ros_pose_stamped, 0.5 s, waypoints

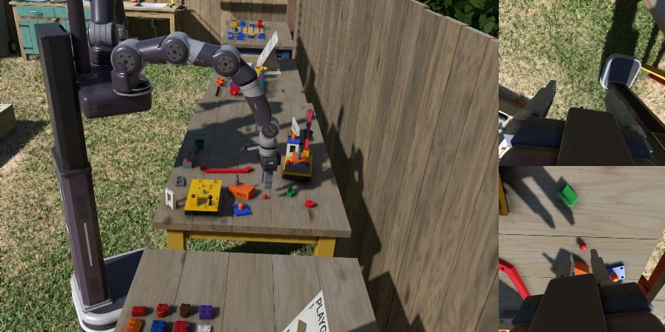R 463 -429 867, 0 1 -100, -31 -95 -1, 34. L 209 514 1070, 0 0 -100, 0 -100 0, 94. Base. Camera -317 -1632 1677, 45 77 -46, 87 -49 4
right_pose: {position: {x: 0.4625, y: -0.4292, z: 0.8672}, orientation: {x: -0.988, y: 0.155, z: 0.001, w: 0.003}}
right_gripper: {position: 0.0336}
left_pose: {position: {x: 0.2090, y: 0.5143, z: 1.0705}, orientation: {x: 1.000, y: 0.000, z: -0.001, w: 0.001}}
left_gripper: {position: 0.0940}
base: {forward: 0.0000, left: 0.0000, turn_left: 0.000}

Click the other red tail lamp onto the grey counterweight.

right_pose: {position: {x: 0.4619, y: -0.4309, z: 0.8138}, orientation: {x: -0.989, y: 0.151, z: 0.001, w: 0.003}}
left_pose: {position: {x: 0.2087, y: 0.5145, z: 1.0704}, orientation: {x: 1.000, y: 0.000, z: -0.001, w: 0.001}}
base: {forward: 0.0002, left: 0.0000, turn_left: 0.000}
